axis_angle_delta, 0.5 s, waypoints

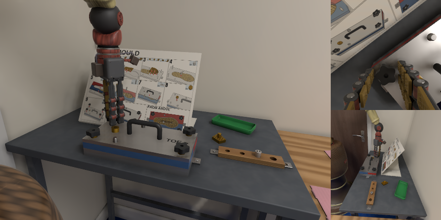R 557 27 79, 1 0 -100, -62 -78 -1, 44. Camera 17 -252 320, 92 19 -35, 21 -98 3

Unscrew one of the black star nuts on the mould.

position: -0.1 -0.1 -0.1; rotation: 0.00 0.00 -1.00 47.1
